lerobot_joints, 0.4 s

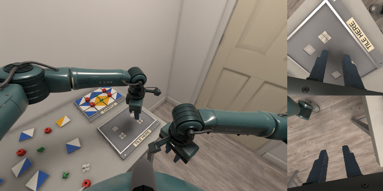R joints 63 38 -82 131 -112 97 -38, 296 -103 119, 0 0 -100, 79 62 0, 28. L joints 87 14 -102 81 -92 77 -29, 485 28 112, 0 1 -100, -99 12 0, 28. Torso joints 488. Base. Head 0 42. Camera 113 0 572, 74 0 -67, 0 -100 0
{"right_j1.pos": 62.8, "right_j2.pos": 37.8, "right_j3.pos": -82.1, "right_j4.pos": 131.3, "right_j5.pos": -112.3, "right_j6.pos": 96.7, "right_j7.pos": -37.6, "right_grip.pos": 26, "left_j1.pos": 86.5, "left_j2.pos": 14.5, "left_j3.pos": -102.2, "left_j4.pos": 81.5, "left_j5.pos": -91.9, "left_j6.pos": 77.0, "left_j7.pos": -29.3, "left_grip.pos": 26, "t1.pos": 487.6, "forward.pos": 0.0, "left.pos": 0.0, "turn_left.pos": 0.0, "pan.pos": -0.1, "tilt.pos": 42.4}

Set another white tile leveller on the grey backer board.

{"right_j1.pos": 62.9, "right_j2.pos": 37.6, "right_j3.pos": -82.1, "right_j4.pos": 131.2, "right_j5.pos": -112.1, "right_j6.pos": 96.9, "right_j7.pos": -37.5, "right_grip.pos": 26, "left_j1.pos": 88.2, "left_j2.pos": 28.2, "left_j3.pos": -104.8, "left_j4.pos": 109.9, "left_j5.pos": -96.5, "left_j6.pos": 75.8, "left_j7.pos": -4.9, "left_grip.pos": 26, "t1.pos": 487.2, "forward.pos": -0.2, "left.pos": 0.1, "turn_left.pos": 0.0, "pan.pos": -0.2, "tilt.pos": 42.4}
